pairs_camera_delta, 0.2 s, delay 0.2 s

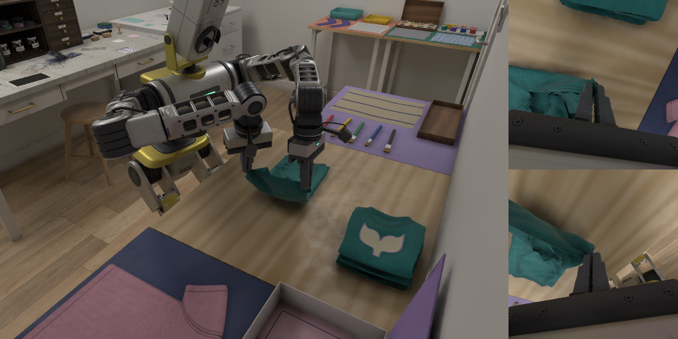R -20 -10 962, -5 69 72, -95 19 -25, 2. L 127 33 908, 2 90 43, -50 38 -78, 6. Base. Camera 660, 1 -83 -56

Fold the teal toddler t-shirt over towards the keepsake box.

R: position x=-19 y=+54 z=-2 rotation rx=-0.1 ry=+0.0 rz=+0.1 grip=+2 | L: position x=-17 y=+52 z=-1 rotation rx=-1.5 ry=+0.9 rz=+0.9 grip=+1 | base forward=+0 left=+0 turn_left=+0.0
